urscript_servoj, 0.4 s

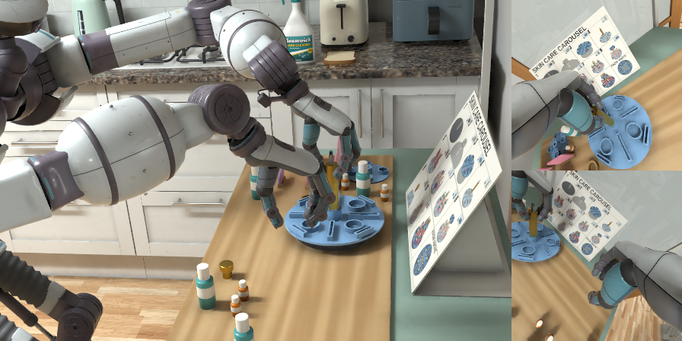R joints 134 61 -91 102 -99 64 -153, 802 -293 213, -1 0 -100, 95 30 -1, 38, tips 21 29 153, 34 87 155, 9 87 155. L joints 133 30 -96 96 64 -72 67, 843 5 164, 0 1 -100, -100 8 0, 14, tips 23 -41 152, 34 -74 154, 8 -77 153. Torso joints 329. Base. Camera 963 -1377 821, -18 89 -42, 98 16 -8
servoj([2.3378, 1.0646, -1.5851, 1.7854, -1.7287, 1.1106, -2.6743]) # right
rq_move(174) # right
set_thumb([0.021, 0.029, 0.153]) # right
set_index([0.034, 0.087, 0.155]) # right
set_middle([0.009, 0.087, 0.155]) # right
servoj([2.3212, 0.5233, -1.6763, 1.6816, 1.1148, -1.2571, 1.1737]) # left
rq_move(224) # left
set_thumb([0.023, -0.041, 0.152]) # left
set_index([0.034, -0.074, 0.154]) # left
set_middle([0.008, -0.077, 0.153]) # left
set_torso([0.329])
set_base([0.000, 0.000, 0.0000])

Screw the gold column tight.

servoj([2.3365, 1.0639, -1.5859, 1.7839, -1.7288, 1.1099, -2.6751]) # right
set_thumb([0.022, 0.029, 0.153]) # right
set_index([0.034, 0.086, 0.155]) # right
servoj([2.2561, 0.5957, -1.5963, 1.5938, 1.4582, -0.9760, 0.3191]) # left
rq_move(254) # left
set_thumb([0.023, -0.059, 0.147]) # left
set_index([0.032, -0.067, 0.151]) # left
set_middle([0.009, -0.069, 0.151]) # left
set_base([0.000, 0.000, -0.0002])
